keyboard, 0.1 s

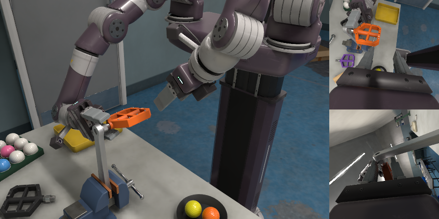R -126 364 543, 67 -27 -70, 36 93 -1, 38. L 19 300 562, -45 77 46, 72 0 70, 55. Base. Camera 614, 1 51 86, 100 -1 0

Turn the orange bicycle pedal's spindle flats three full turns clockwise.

R> r1 i7 j6
